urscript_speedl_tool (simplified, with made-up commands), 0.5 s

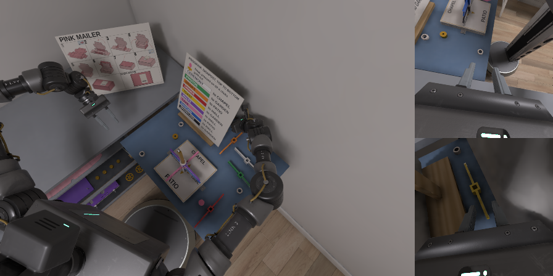R 148 922 489, -38 71 60, 85 0 53, 36. L -412 794 393, 49 71 -51, -72 0 -70, 39. Base. Camera 961, 2 92 38, 100 -2 0

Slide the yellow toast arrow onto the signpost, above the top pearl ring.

right: speedl(in_tool([-0.023, 0.000, 0.026, -0.01, 0.00, 0.00]), a=5)
right: rq_move(172)
left: speedl(in_tool([0.000, 0.000, 0.000, 0.00, 0.00, 0.00]), a=5)
left: rq_move(165)
set_base([0.000, 0.000, 0.000])
